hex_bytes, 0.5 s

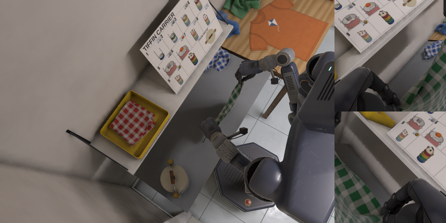R 219 1146 565, -20 98 -4, -97 -19 14, 0, tips 14 43 125, 25 51 126, 6 49 124, -11 43 55, -22 42 50. L 61 1145 333, 2 97 23, 52 19 -83, 0, tips 15 -37 125, 23 -47 125, 8 -50 125, -10 -43 56, -22 -42 51. Base. Camera 1484, -12 93 34, 99 13 0

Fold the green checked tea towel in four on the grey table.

9754A482798283F650FFF80A8477E67FA7E57F27F97EA7F1800800800800800800956B6C84D67D833922FFF800800800800800800800800800800800800800800800800800800
